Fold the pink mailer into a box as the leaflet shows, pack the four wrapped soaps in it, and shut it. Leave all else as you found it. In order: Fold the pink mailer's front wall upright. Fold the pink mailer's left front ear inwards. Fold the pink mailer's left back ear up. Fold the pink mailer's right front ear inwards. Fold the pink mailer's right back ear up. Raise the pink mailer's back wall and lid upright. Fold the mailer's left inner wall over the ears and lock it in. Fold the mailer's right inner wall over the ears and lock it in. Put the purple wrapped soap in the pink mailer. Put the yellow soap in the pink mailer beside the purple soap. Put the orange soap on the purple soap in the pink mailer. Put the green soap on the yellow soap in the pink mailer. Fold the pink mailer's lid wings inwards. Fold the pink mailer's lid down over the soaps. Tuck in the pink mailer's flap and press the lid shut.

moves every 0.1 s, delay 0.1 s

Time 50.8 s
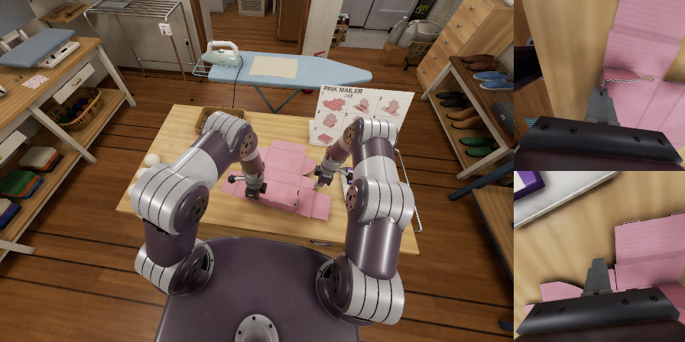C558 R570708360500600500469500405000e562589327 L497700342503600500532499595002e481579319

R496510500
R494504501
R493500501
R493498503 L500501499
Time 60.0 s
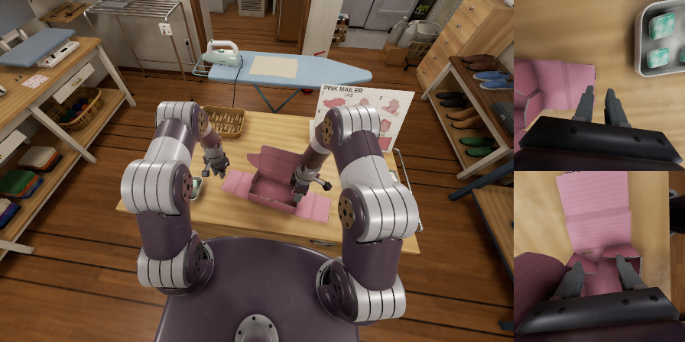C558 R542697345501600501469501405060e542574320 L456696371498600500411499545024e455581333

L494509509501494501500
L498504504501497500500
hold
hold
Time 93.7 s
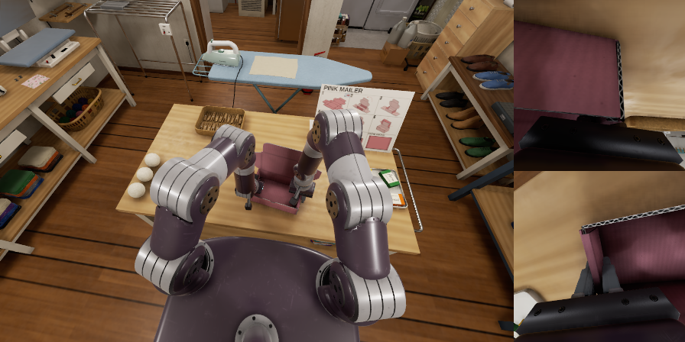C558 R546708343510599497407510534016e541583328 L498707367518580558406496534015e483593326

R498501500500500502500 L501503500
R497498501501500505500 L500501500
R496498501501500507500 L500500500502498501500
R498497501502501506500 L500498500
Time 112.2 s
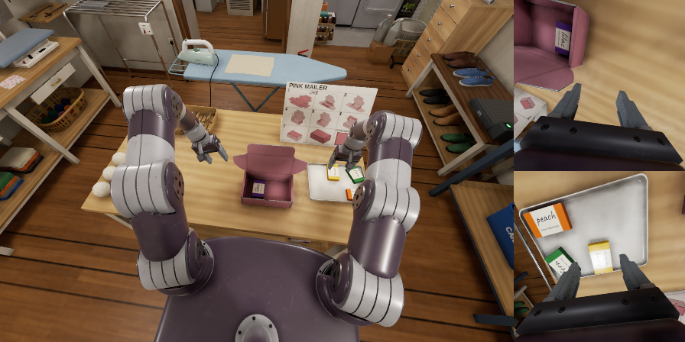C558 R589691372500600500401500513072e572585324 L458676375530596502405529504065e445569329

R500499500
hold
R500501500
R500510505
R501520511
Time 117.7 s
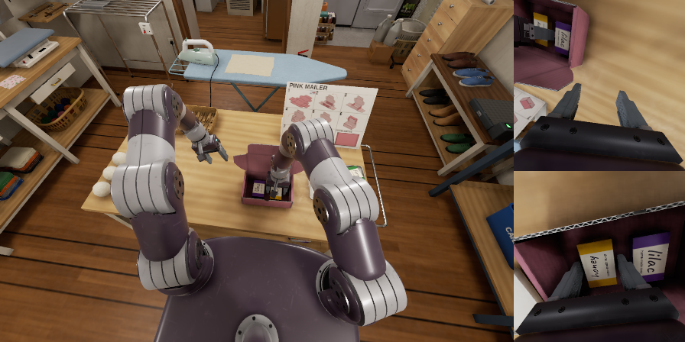C558 R520710354500600500401500513064e527588325 L458676375530595501405530504065e445569329

R503456499
R508454497500499500504
R527466495500494500500
R547482493500488500500
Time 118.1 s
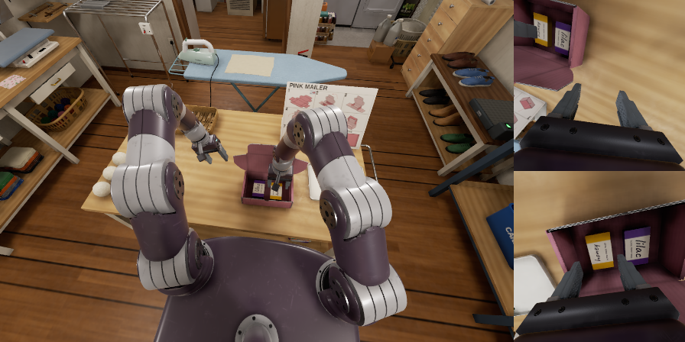C558 R521693353500600500401500512068e530574320 L458676375530595501405530504065e446569329

R560493491499485500500
R563498490499485500503
R564500490500485499500
R564500490500484499500
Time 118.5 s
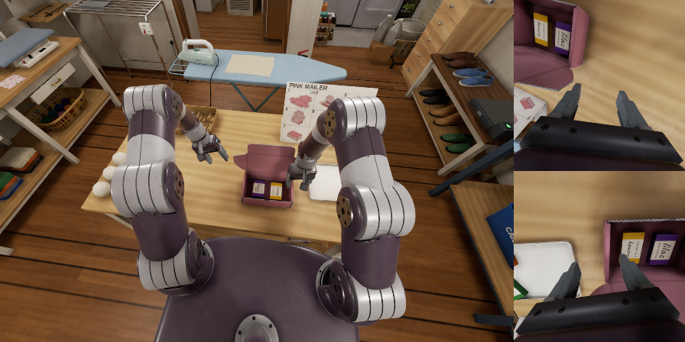C558 R543689350499600500400499493071e544568318 L458676376530595501405530504065e445569329

R563500492500482499500
R563500495500479499500
R564501499500475499500
R564501502500472499500
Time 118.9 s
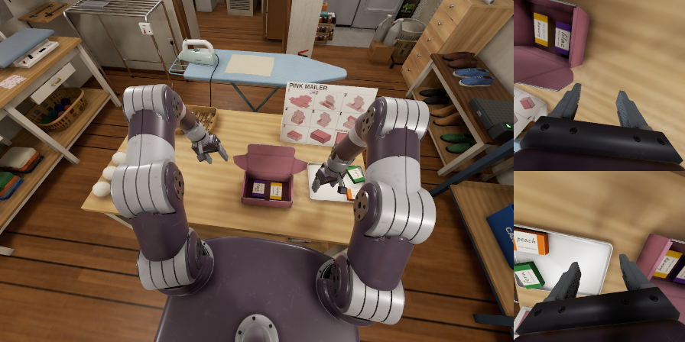C558 R566689347499600500404499470071e563568317 L458676376530595502405530504065e445569329

R564501502500471498500
R564500503500470498500
R563501503500470499500
R560501503500469499500
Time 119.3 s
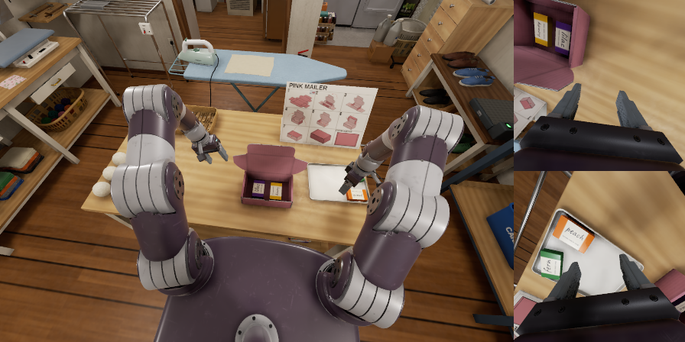C558 R596689348499600500428499431071e578573314 L458676376530596502405530504065e445569329

R542502503500467499500
R523502503500466498500
R509501502501471498500
R502501501501478499500
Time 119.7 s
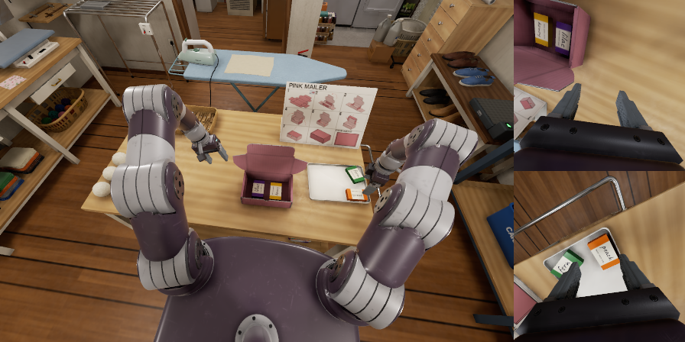C558 R614691349499600499468499405071e588579313 L458676376529596502404529504065e444569329

R500500500500487500500
R500500500500494500500
hold
hold
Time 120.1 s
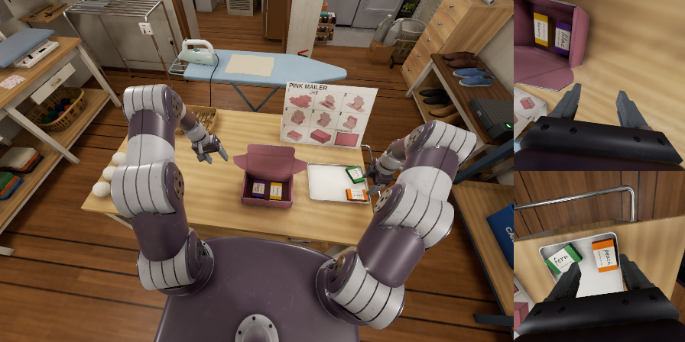C558 R615691350500600500490500401071e588580313 L458676376530596502405529504065e445569329

hold
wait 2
R499498499
R498498499
hold
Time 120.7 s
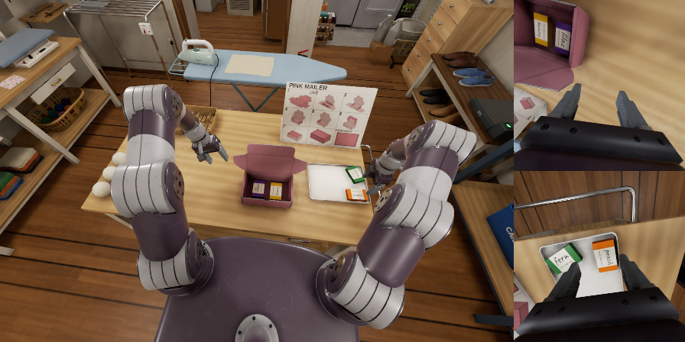C558 R615691350500600500490500401071e588580313 L458676376530596501404529504065e445569329

hold
hold
R493509496500499500497
R487519494
R486525494500499500497
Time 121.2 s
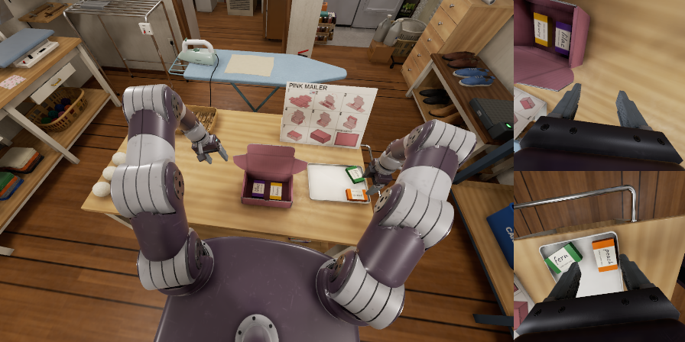C558 R614692350500600500490500400068e588581313 L458676376530596502405529504065e445569329

R488526495
R493525497
R497521498
R499516499
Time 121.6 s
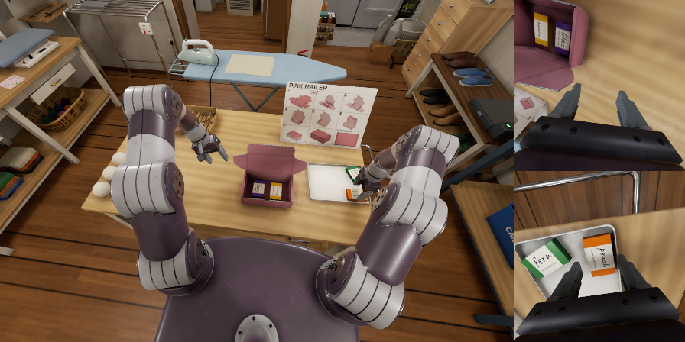C558 R609703348500600499491499400065e588587316 L458676376530596502405529504065e445569329

R500511499501500500482
R500505498
R500503497e502501503 Le500501500
R499503496
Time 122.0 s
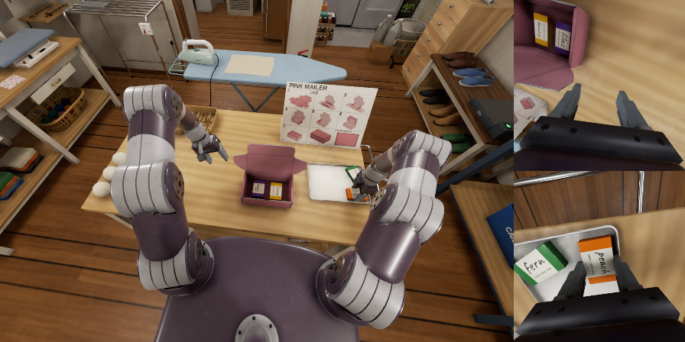C558 R609708348500600500491500400051e588591317 L458676376530596502405529504065e445569329

R499500497500500500494
R499487497
R500472498500501500500
R500464499500507500500
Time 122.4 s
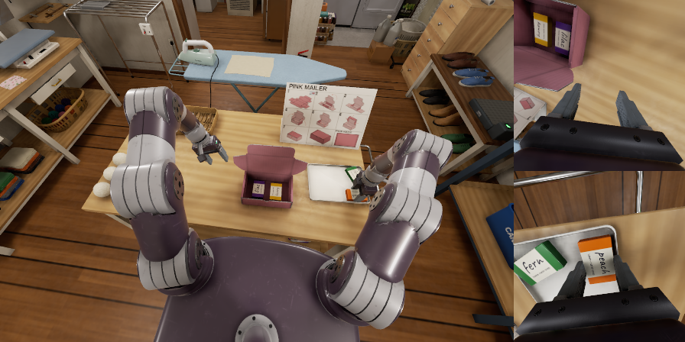C558 R609708347500600500491500400051e588590317 L458677375529596501404529504065e445570329

R498466498500515500500
R497474498500524500500
R492482498499532500500
R475487496499536500500
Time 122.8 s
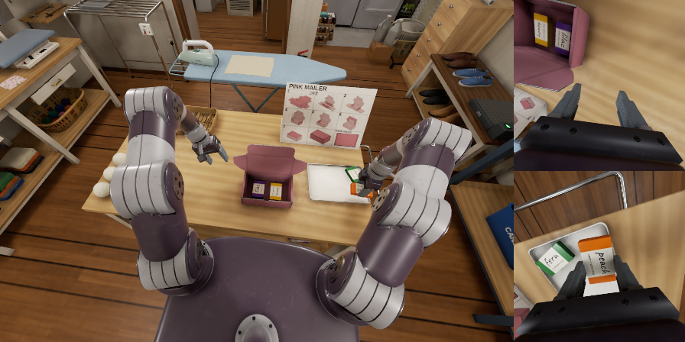C558 R609694347500600501471501404051e586579314 L458677376530596501405529504065e445570329

R457489493500537500500
R446490491501537500500
R442491490500537501500
R441492492500536501500
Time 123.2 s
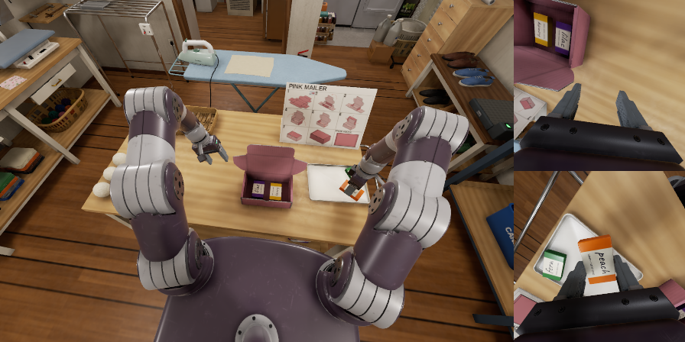C558 R593690345501600500425501434051e576571314 L458677375529596501404529504065e445570329

R441493494500535501500
R439495500500532502500
R438497507500528502500
R438498511500525501500
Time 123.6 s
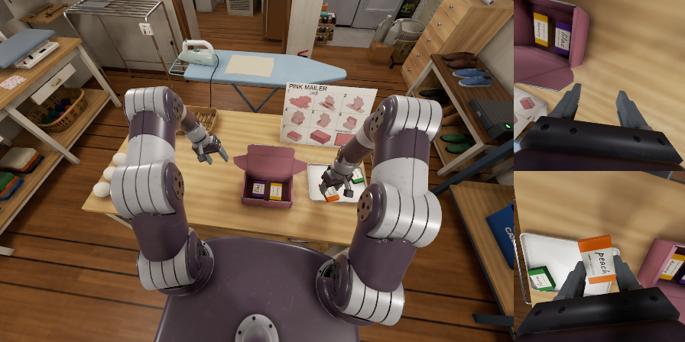C558 R568687344501600500402501479051e561566315 L458677376529596501404529504065e445570329

R437499512500523501500
R437499511501516501500
R438499509501507501500
R437499509
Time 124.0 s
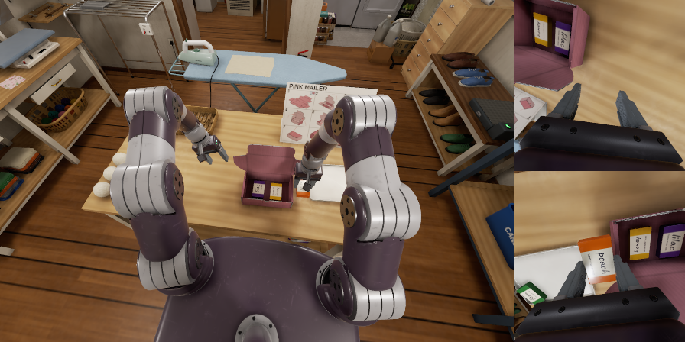C558 R542687349501600500401501511051e543567317 L458677375530596501405529504065e445570329

R437499509
R437500508500500501500
R441499508
R454499506
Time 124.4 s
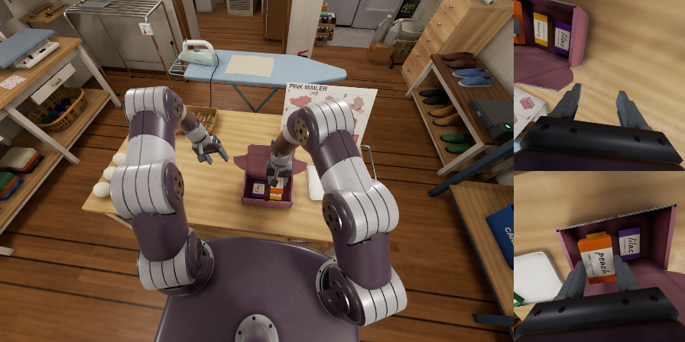C558 R516687353502600500401502513051e526570317 L458677376530596501405529504065e446570329

R468499504
R482499502
R491499501
hold
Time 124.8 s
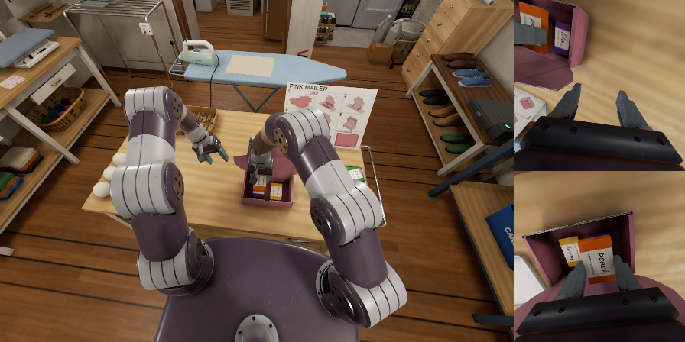C558 R501687356501600500401501513051e518574316 L458677375530595501405530504065e446570329

hold
hold
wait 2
R502499499
hold
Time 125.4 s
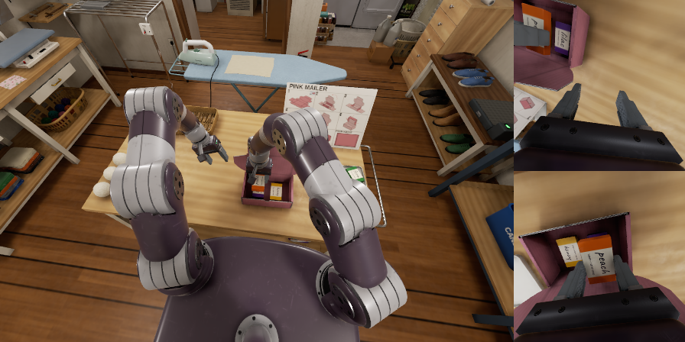C558 R500687356501600500401501513051e518574317 L458677376530595501405530504065e446570329

hold
hold
R501513499
R501528499500500501500
R501534499
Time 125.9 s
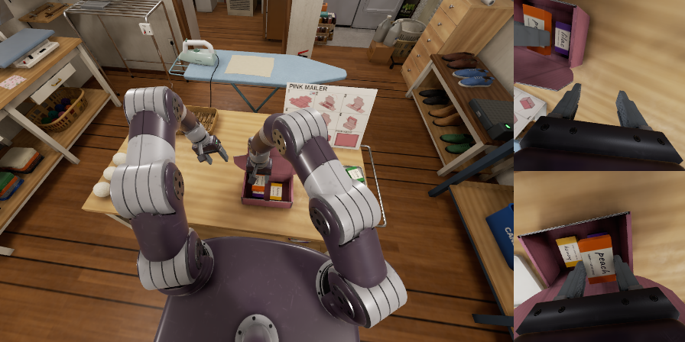C558 R500689356501600500401501513051e517576317 L458677376530595502405530504065e446570329

R500531499
R500523498
R501513498
R501505499
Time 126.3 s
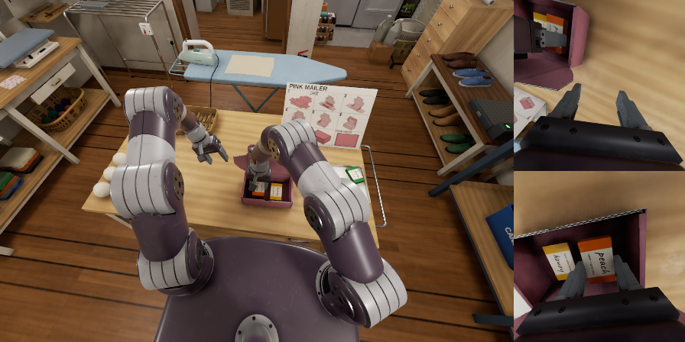C558 R500703356500600499401500513051e516586321 L458677375530596501405530504065e446570329

R501502499501500500513
hold
hold
hold
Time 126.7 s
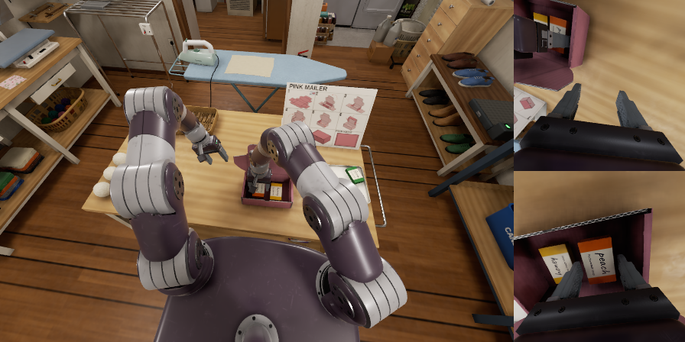C558 R500704356500600500401500513064e516587321 L458677376530595501405530504065e446570329

R501496499
R501482499
R503467498500500500503
R514461496500499500500
R529465495500497500500
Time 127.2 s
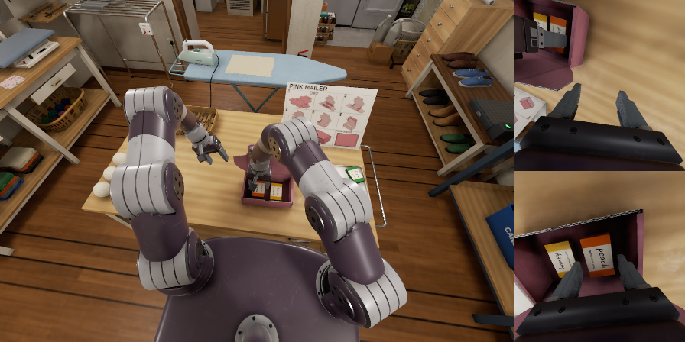C558 R501700356500600501401500513064e517582319 L458677375530595501405530504065e446570329

R546479493500496500500
R559493491500495500500
R564499490500494500500
R565500490501493499504
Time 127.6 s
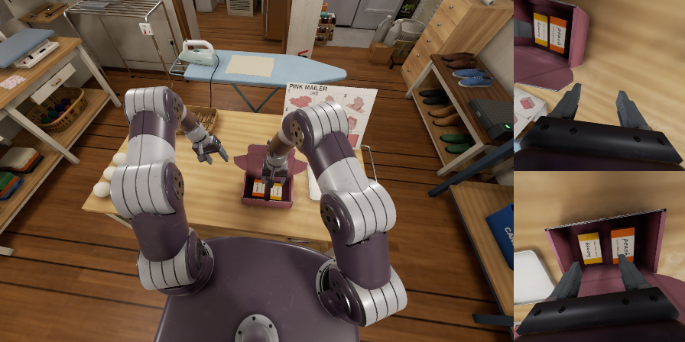C558 R518688354499600501400499507067e529570317 L458677376530595501405530504065e446570329

R565500490501493499500
R565500491501494499500
R565500492500494499500
R565500497501494499500
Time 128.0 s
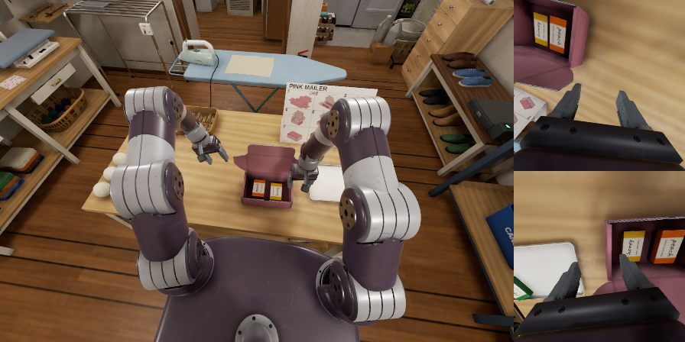C558 R545688349499600502400499498071e546567317 L458677376530595501405530504065e445570329

R563502507501494499500
R561504516500494499500
R561504522500494499500
R561503524501494499500
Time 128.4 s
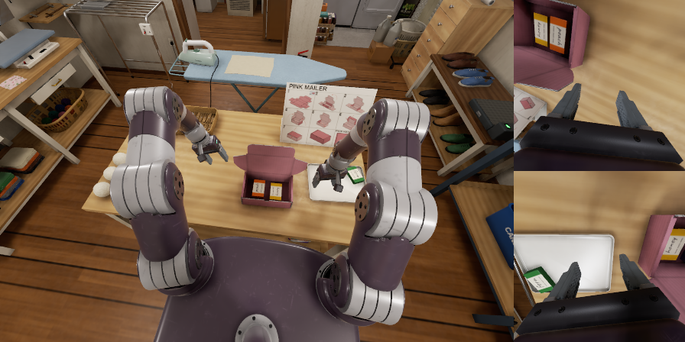C558 R571689352498600503401498489071e563570317 L458677376530596502405530504065e445570329

R561503524502494499500
R560503523502494499500
R560503523501494499500
R556503522501494499500
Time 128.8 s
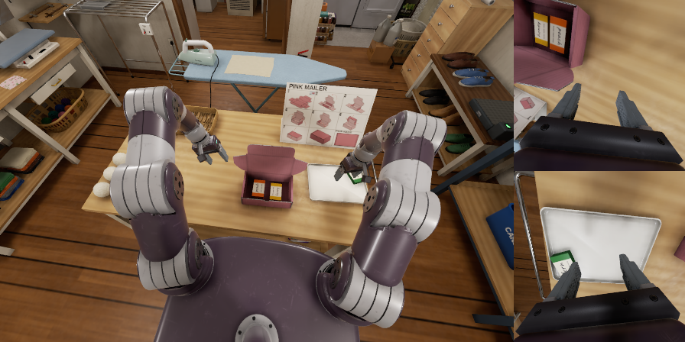C558 R596691362497600504402498480071e578580318 L458677375530596502405530504065e445570329

R544502517501496499500
R529501511501497498500
R515500506
R507499503
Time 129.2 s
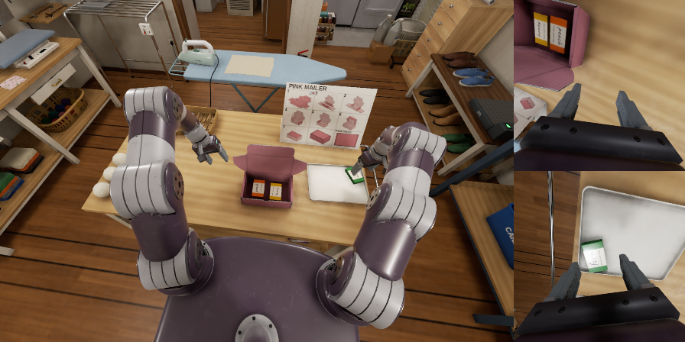C558 R615692369497600504404499473071e586592319 L458677375529596502404529504065e445570329

hold
hold
hold
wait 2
R498499499
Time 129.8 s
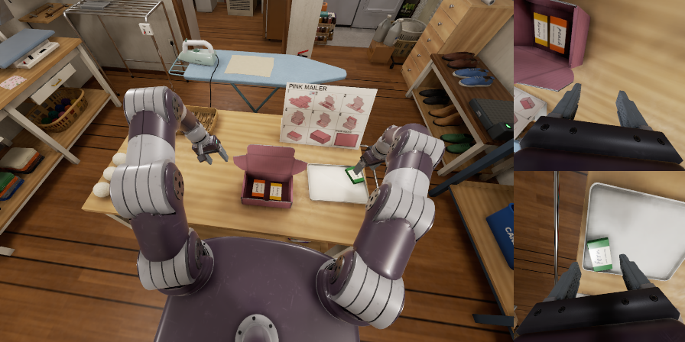C558 R617692370499600505404500473071e587593319 L458677375530596501405529504065e445570329

hold
hold
hold
R497509505500500500497
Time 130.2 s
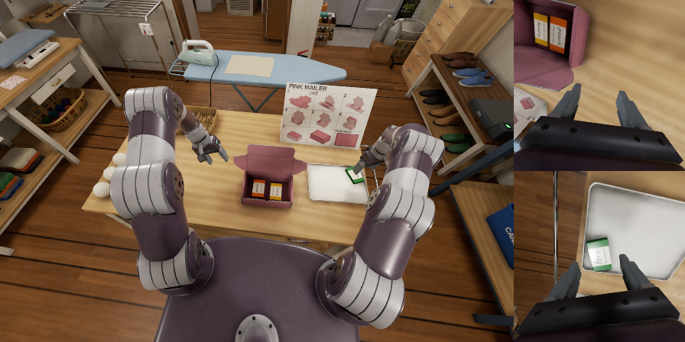C558 R617692370499600505404500473071e587593319 L458677375530596501405529504065e445570329

R494520511
R493527513500501500495
R494528512501501500500
R496526506
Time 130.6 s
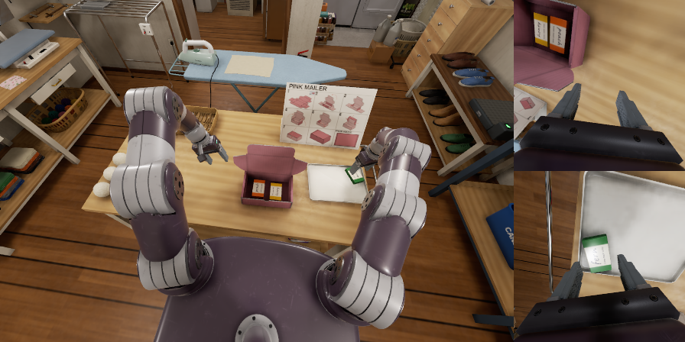C558 R615698373498600504404500473065e586602322 L458677376530596502405529504065e445570329

R498522501
R499516499
R500511499501500500483
R501505500
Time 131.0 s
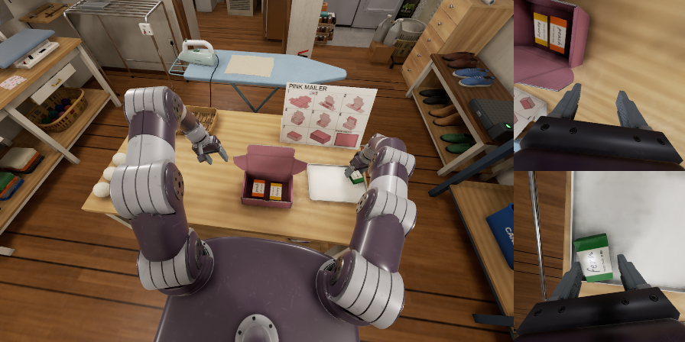C558 R614710376498600505404500474065e586613323 L458677375530596502405529504065e445570329

R501500499
R501486499
R499470498500500500494
R485463491500502500500
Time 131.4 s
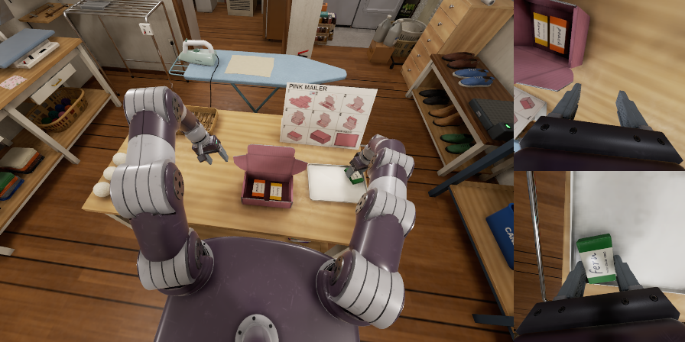C558 R614710376498600505404499474051e586612323 L458677376530596502405530504065e445570329

R468467481500503500500
R453476473499504500500
R444484469499506501500
R441488468499506501500
